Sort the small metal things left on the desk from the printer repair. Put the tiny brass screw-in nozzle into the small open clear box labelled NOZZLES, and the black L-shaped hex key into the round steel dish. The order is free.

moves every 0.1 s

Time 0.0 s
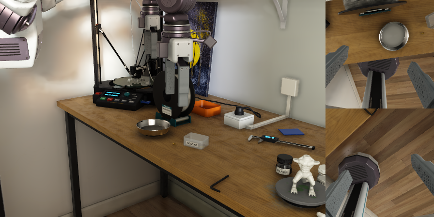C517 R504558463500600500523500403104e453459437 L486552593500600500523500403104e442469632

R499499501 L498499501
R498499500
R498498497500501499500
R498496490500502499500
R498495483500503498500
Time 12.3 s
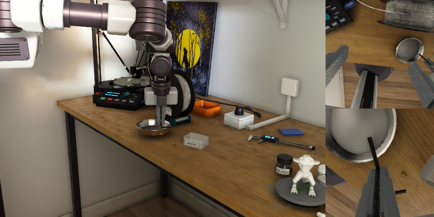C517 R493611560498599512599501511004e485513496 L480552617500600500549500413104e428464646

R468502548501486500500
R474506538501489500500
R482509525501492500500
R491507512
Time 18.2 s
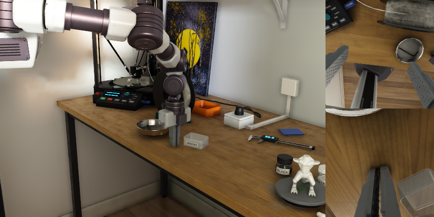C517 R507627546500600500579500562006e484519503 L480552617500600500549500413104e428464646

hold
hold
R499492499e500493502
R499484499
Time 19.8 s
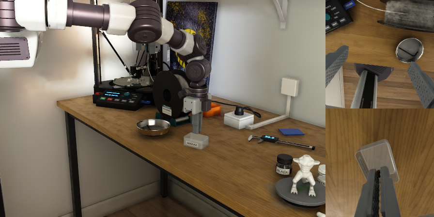C517 R526616546500600500561500579006e482515512 L480552617500600500549500413104e428464646

hold
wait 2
R497499498
hold
R497499498
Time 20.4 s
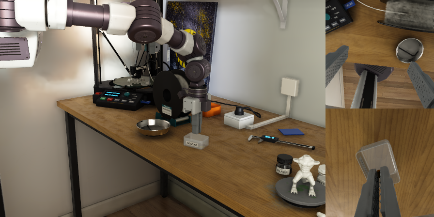C517 R526616545500600500561500579006e482515512 L480552617500600500549500413104e428464646

hold
hold
hold
R498507498
R498515498
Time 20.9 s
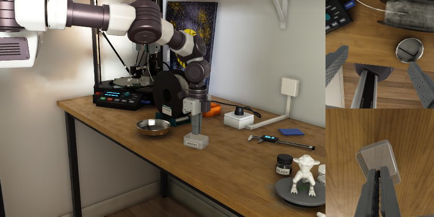C517 R526618545500600500561500579006e482515512 L480552617500600500549500413104e428464646

R498521499
R499520499
R498516499
R498511499
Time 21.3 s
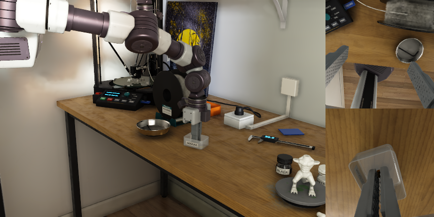C517 R526625545500600500561500579006e480522515 L480552617500600500549500413104e428464646

R498505499
hold
R498499498
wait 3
R498499498500500500510
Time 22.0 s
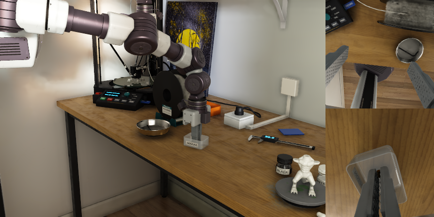C517 R526626545500600500561500579006e479524516 L480552617500600500549500413104e428464646

R498499498500500500508
hold
hold
R497498498
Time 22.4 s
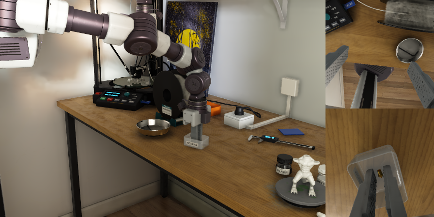C517 R526626545500600500561500579014e479524516 L480552617500600500549500413104e428464646

R497492498
R498484498
R498472499
R498463498501500500540
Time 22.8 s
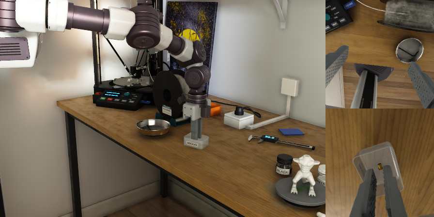C517 R526619546500600500561500579014e481519514 L480552617500600500549500413104e428464646

R498455498501500500540
R498452498500500500540
R498452499500500500540
R498456499500500500540
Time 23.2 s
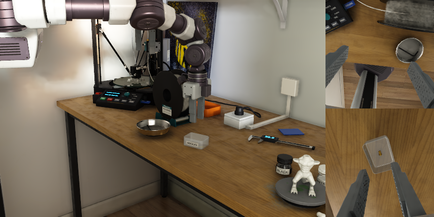C517 R526601545501600500561499579042e484505507 L480552617500600500549500413104e428464646

R498465499500500501540
R498476499500500501540
R498488498500500501540
R498495498500500500540
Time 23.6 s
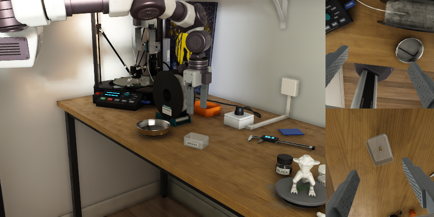C517 R526592545500600500561500579078e484499506 L480552617500600500549500413104e428464646

hold
hold
hold
hold
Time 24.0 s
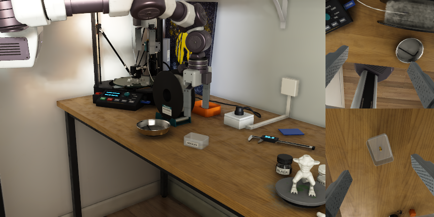C517 R526592545500600500561500579104e484498505 L480552617500600500549500413104e428464646

hold
hold
hold
hold
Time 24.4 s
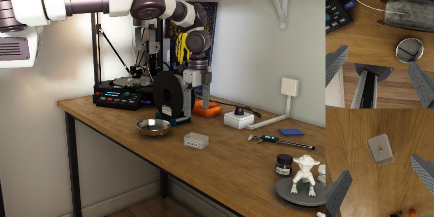C517 R526592545500600500561500579104e484498505 L480552617500600500549500413104e428464646

hold
hold
hold
hold
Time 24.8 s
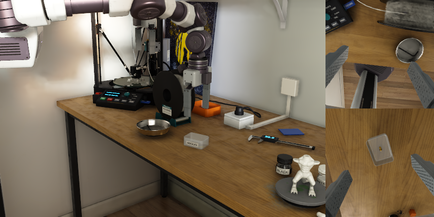C517 R526592545500600500561500579104e484498505 L480552617500600500549500413104e428464646

done
